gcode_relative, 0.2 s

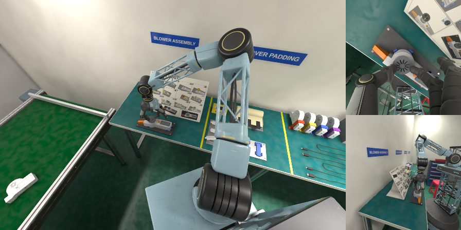R 649 105 905, -1 0 -100, 1 -100 0, 31, tips 0 -28 176, 30 94 176, 0 26 178, -30 94 176. Camera 11 178 1713, 59 -21 -78, -33 -94 0

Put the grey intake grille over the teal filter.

G91 G1 X-0.9 Y0.6 Z-0.1 A0.4 B0.0 C-18.7 S16.1
